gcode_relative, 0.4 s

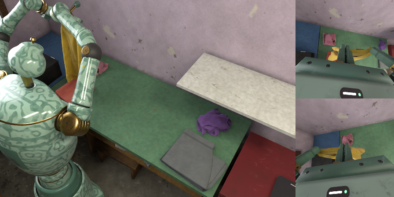R 538 138 514, 65 24 -72, 13 -97 -20, 3. L 540 253 513, 63 -26 -73, -19 -96 19, 3. Base. Camera -370 -891 1296, 59 37 -72, 53 -85 0

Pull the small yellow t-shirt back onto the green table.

T1 G91 G1 X2.6 Y-0.7 Z5.7 A-0.2 B-0.9 C0.4 S5.7
T2 G91 G1 X2.3 Y-1.3 Z6.2 A0.1 B-1.0 C-0.3 S5.0
